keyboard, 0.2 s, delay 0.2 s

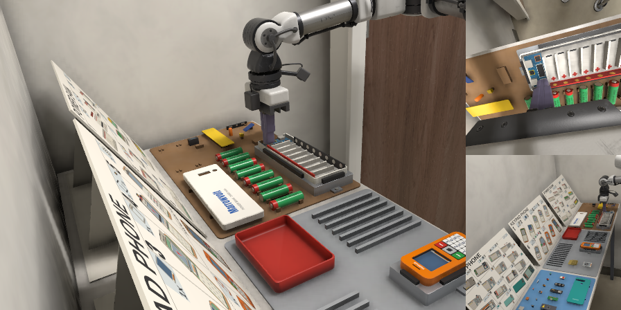R 45 357 831, -1 100 0, 43 0 -90, 0. Base. Camera 405, -4 43 90, 99 10 0

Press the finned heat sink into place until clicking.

> a10 r19 w6 z19
